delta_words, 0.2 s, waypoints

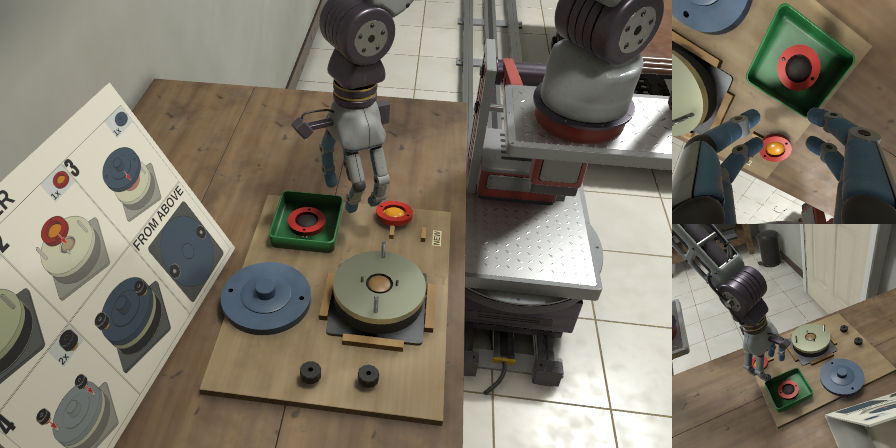R 23 640 782, -1 100 -6, -42 5 91, 52, tips 19 -34 146, 18 34 147, -18 34 146, -18 -33 146. Base. Camera 720, 0 67 74, 100 0 0

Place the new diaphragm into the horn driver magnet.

R right 45 down 2 away 8 tipnear 2 ccw 22 tipleft 2t500500500i500500500m500501501r500500500
